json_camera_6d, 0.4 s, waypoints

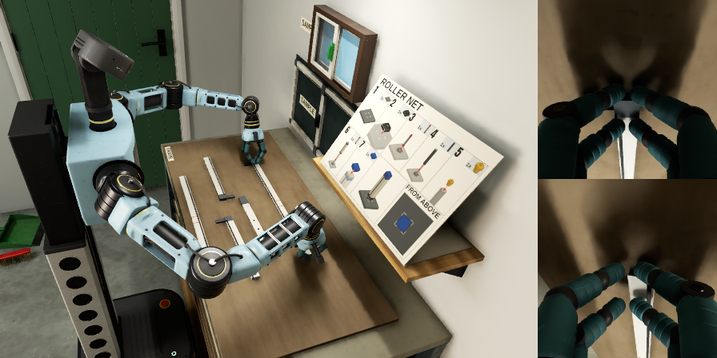R 128 216 1231, 11 52 85, -94 32 -8, 7, tips 18 -10 131, 19 13 133, -19 10 131, -19 -10 131. L -59 -79 1619, 5 94 34, 94 -16 30, 3, tips 17 10 131, 19 -10 131, -19 -10 131, -19 9 131. Base. Camera 937, 6 -80 -60
{"right": {"position": [0.128, 0.216, 1.231], "rotation": [0.315, 0.791, -0.524, -0.943, 0.325, -0.077], "gripper": 0.007, "thumb": [0.018, -0.010, 0.131], "index": [0.019, 0.013, 0.133], "middle": [-0.019, 0.010, 0.131], "ring": [-0.019, -0.010, 0.131]}, "left": {"position": [-0.059, -0.079, 1.619], "rotation": [-0.335, -0.308, 0.890, 0.941, -0.159, 0.299], "gripper": 0.003, "thumb": [0.017, 0.010, 0.131], "index": [0.019, -0.010, 0.131], "middle": [-0.019, -0.010, 0.131], "ring": [-0.019, 0.009, 0.131]}, "base": [0.000, 0.000, 0.000]}

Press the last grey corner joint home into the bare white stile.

{"right": {"position": [0.132, 0.224, 1.224], "rotation": [0.311, 0.795, -0.521, -0.944, 0.320, -0.076], "gripper": 0.015, "thumb": [0.018, -0.010, 0.132], "index": [0.019, 0.021, 0.135], "middle": [-0.019, 0.009, 0.131], "ring": [-0.019, -0.009, 0.131]}, "left": {"position": [-0.063, -0.085, 1.628], "rotation": [-0.336, -0.304, 0.892, 0.941, -0.157, 0.301], "gripper": 0.005, "thumb": [0.018, 0.010, 0.131], "index": [0.019, -0.011, 0.132], "middle": [-0.019, -0.010, 0.131], "ring": [-0.019, 0.009, 0.131]}, "base": [0.000, 0.000, 0.000]}
